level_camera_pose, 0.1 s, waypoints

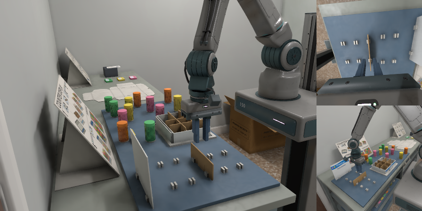R 113 350 712, 0 100 0, -95 0 -32, 20. Camera 467, -2 32 95, 100 5 0
R528588428500600500405500468020

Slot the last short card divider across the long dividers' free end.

R528588428500600500405500469020
